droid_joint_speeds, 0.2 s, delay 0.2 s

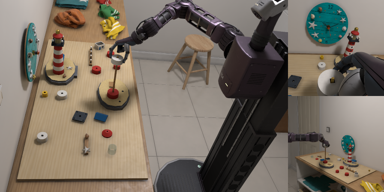R joints 99 59 -104 111 52 -55 106, 567 -194 261, 24 43 -87, 87 -49 0, 49, tips 13 7 105, 20 69 105, 5 69 105, -8 35 47, -18 35 42. Torso joints 713. Base. Camera 710 952 1032, -20 -74 -64, -98 11 17

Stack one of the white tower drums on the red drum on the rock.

[-0.41, -0.09, -0.09, -0.15, -0.52, 0.24, 0.32, 0.58, 0.000, 0.000, 0.000, 0.000, 0.000, 0.000, 0.000, 0.000, 0.000, 0.000, 0.000, 0.000, 0.000, 0.000, 0.000, 0.002, 0.000, 0.000, 0.00]
